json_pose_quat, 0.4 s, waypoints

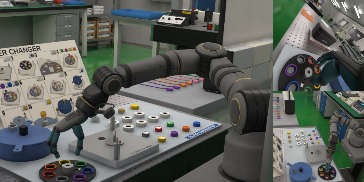R 462 235 69, 0 0 -100, 58 81 0, 39, tips 13 14 104, 20 65 105, 5 65 105. Base. Camera -357 995 537, 60 -76 -26, -78 -63 4
{"arm": {"position": [0.462, 0.235, 0.069], "rotation": [0.000, -0.307, -0.952, -0.001], "gripper": 0.039, "thumb": [0.013, 0.014, 0.104], "index": [0.020, 0.065, 0.105], "middle": [0.005, 0.065, 0.105]}, "base": [0.000, 0.000, 0.000]}

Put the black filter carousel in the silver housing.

{"arm": {"position": [0.462, 0.235, 0.066], "rotation": [-0.001, -0.289, -0.957, -0.001], "gripper": 0.040, "thumb": [0.013, 0.013, 0.104], "index": [0.020, 0.066, 0.105], "middle": [0.005, 0.066, 0.105]}}
